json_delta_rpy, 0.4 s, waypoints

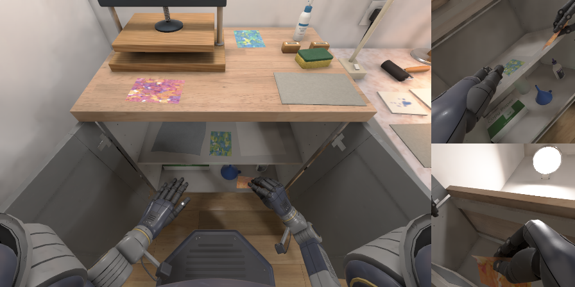R 340 -132 562, 69 68 -27, 19 18 96, 0, tips 16 39 125, 22 52 126, 3 50 126, -13 48 121, -28 49 109. L 251 133 550, 30 -20 -93, -89 30 -35, 30, tips 55 -103 75, 27 -143 97, 4 -154 102, -18 -145 98, -39 -123 86. Camera 103 0 1154, 58 0 -81, 0 -100 0

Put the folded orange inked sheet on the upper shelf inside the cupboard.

{"right": {"position": {"x": 138.3, "y": 59.2, "z": 23.0}, "rotation": {"roll": -5.4, "pitch": 5.7, "yaw": -2.3}, "thumb": {"thumb_x": 3.6, "thumb_y": 34.0, "thumb_z": -17.5}, "index": {"index_x": -2.3, "index_y": -19.8, "index_z": -9.2}, "middle": {"middle_x": 1.6, "middle_y": -9.3, "middle_z": -5.1}, "ring": {"ring_x": 0.1, "ring_y": 0.2, "ring_z": 0.0}, "little": {"little_x": 0.1, "little_y": 0.0, "little_z": 0.0}}, "left": {"position": {"x": -0.5, "y": 0.1, "z": -0.6}, "index": {"index_x": -0.1, "index_y": 0.5, "index_z": 0.3}, "middle": {"middle_x": -0.1, "middle_y": -0.1, "middle_z": -0.1}, "ring": {"ring_x": 0.1, "ring_y": 0.3, "ring_z": 0.7}, "little": {"little_x": -0.4, "little_y": -1.2, "little_z": -2.4}}}
